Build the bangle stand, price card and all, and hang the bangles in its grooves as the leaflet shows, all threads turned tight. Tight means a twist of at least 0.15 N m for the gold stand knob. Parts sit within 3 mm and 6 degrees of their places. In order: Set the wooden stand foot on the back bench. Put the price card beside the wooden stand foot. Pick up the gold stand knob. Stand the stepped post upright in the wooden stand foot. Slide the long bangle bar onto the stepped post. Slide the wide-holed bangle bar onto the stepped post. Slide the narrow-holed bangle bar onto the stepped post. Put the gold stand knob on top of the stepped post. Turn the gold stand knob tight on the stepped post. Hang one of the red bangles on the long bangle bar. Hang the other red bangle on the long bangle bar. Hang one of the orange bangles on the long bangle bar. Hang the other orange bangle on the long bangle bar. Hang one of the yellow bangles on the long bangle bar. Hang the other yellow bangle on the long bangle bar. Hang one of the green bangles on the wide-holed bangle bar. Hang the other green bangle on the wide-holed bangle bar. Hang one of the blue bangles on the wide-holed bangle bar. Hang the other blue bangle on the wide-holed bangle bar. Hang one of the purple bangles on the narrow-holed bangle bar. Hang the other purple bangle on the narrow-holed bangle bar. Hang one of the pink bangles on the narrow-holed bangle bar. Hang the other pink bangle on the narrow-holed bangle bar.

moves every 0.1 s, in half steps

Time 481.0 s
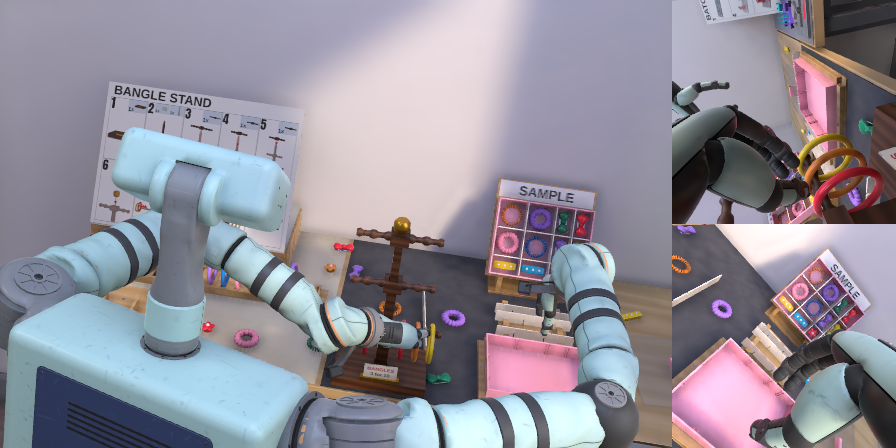C532 R610716530500600500515500599038t512514604i518565606m503565605e597677434 L550732534527558577404513524012t512473605i517448605m503448605e452683533

L385496528500518484500e368506549
L387494527500520484500e364508533
L387494527501518485500e363506519
L388498531501516487500e366506506
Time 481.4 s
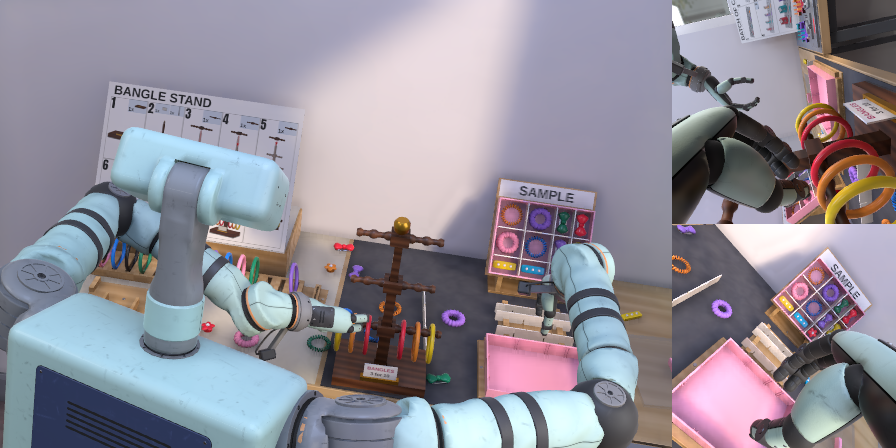C532 R610716530500600500515500599038t512514604i518565606m503565605e597677434 L526731540544554572410525537012t512473605i517448605m503448605e422684542

L392500539501510494500
L395502544498504499500
L399504549497500503500
L399506551498496507500e414476476
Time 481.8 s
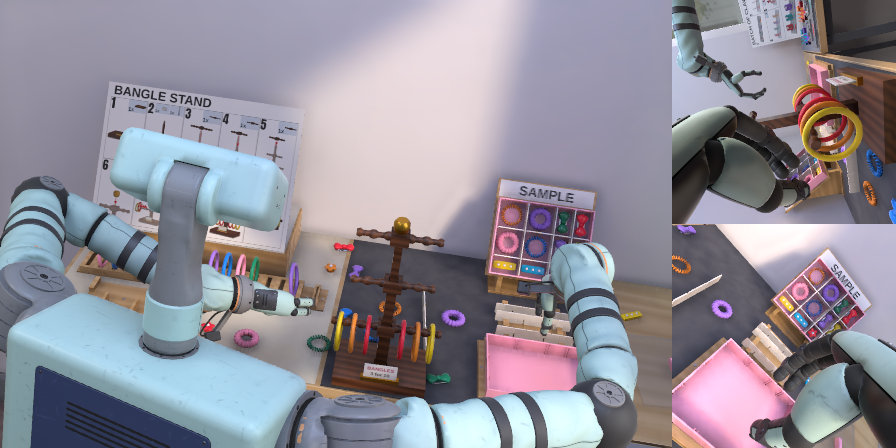C532 R610716530500600500515500599038t512514604i518565606m503565605e597677434 L506732548549553569413528541012t512473605i517448605m503448605e396682539

L402506553496494507500
L404506552496494507500
L404506552496494507500
L404506552496494507500
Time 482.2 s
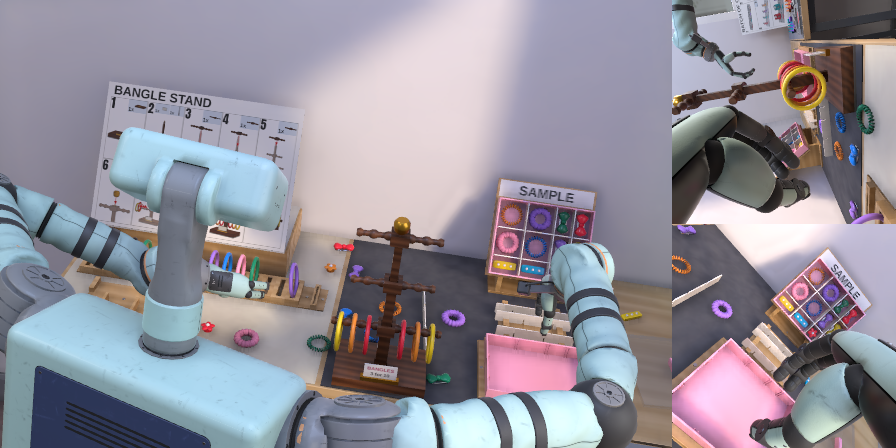C532 R610716530500600500515500599038t512514604i518565606m503565605e597677434 L482734562543558569410523536012t512473605i517448605m503448605e378678532

L404506552496494507500
L406504552496496507500
L406504552496496507500
L404506552496494507500
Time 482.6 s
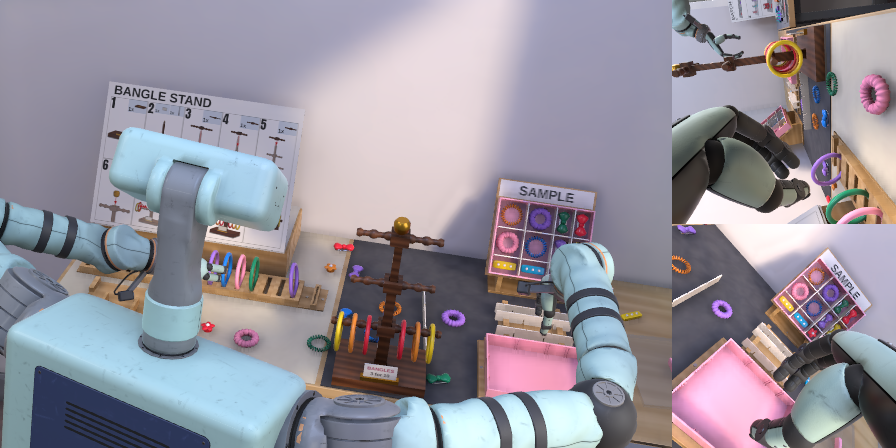C532 R610716530500600500515500599038t512514604i518565606m503565605e597677434 L461736574537563568407519532012t512473605i517448605m503448605e365680522

L404506552498494509500
L404506552498494507500e474534467
L406504552498494507500e482526476
L404504552498492507500
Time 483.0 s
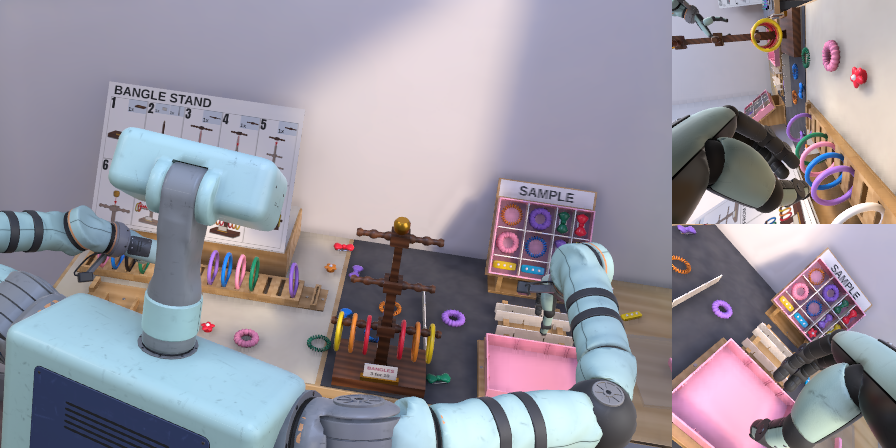C532 R609716530500600500515500599038t512514604i518565606m503565605e597677434 L440738586530567568405514528012t512473605i517448605m503448605e358687514

L406506552496492507500
L414512552496494507500
L448526550
L482538544501498504500
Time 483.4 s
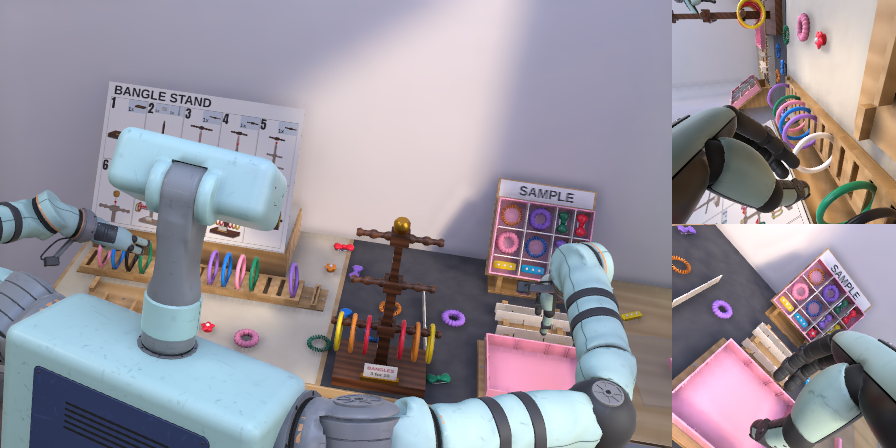C532 R609715530500600500515500599038t512514604i518565606m503565605e597677435 L422742598525570567404511524012t512473605i517448605m503448605e358690514

L498524525
L503504505
L503496497500498500500
hold
